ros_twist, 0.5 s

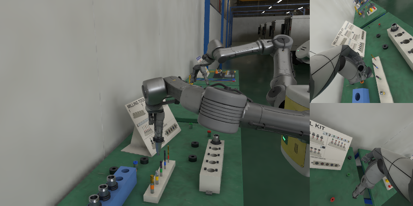R 432 -625 329, -1 0 -100, 66 -75 -1, 104, tips 9 -10 133, 25 112 135, 7 113 135, -11 113 131. L 637 -47 225, 0 0 -100, -10 100 0, 23, tips 15 -31 134, 26 -70 135, 6 -71 135, -11 -47 60. Base. Camera 553 1002 627, 9 -96 -25, -100 -9 -2

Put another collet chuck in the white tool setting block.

right_twist: {linear: {x: 0.000, y: 0.000, z: 0.000}, angular: {x: 0.00, y: 0.00, z: 0.00}}
right_gripper: {position: 0.104}
right_thumb: {thumb_x: 0.000, thumb_y: 0.000, thumb_z: 0.000}
right_index: {index_x: 0.000, index_y: 0.000, index_z: 0.000}
right_middle: {middle_x: 0.000, middle_y: 0.000, middle_z: 0.000}
right_ring: {ring_x: 0.000, ring_y: 0.000, ring_z: 0.000}
left_twist: {linear: {x: -0.191, y: -0.137, z: 0.023}, angular: {x: 0.02, y: -0.01, z: -0.71}}
left_gripper: {position: 0.009}
left_thumb: {thumb_x: 0.000, thumb_y: 0.000, thumb_z: 0.000}
left_index: {index_x: 0.000, index_y: 0.000, index_z: 0.000}
left_middle: {middle_x: 0.000, middle_y: 0.000, middle_z: 0.000}
left_ring: {ring_x: 0.000, ring_y: 0.000, ring_z: 0.000}
cmd_vel: {linear: {x: 0.000, y: 0.000}, angular: {z: 0.000}}
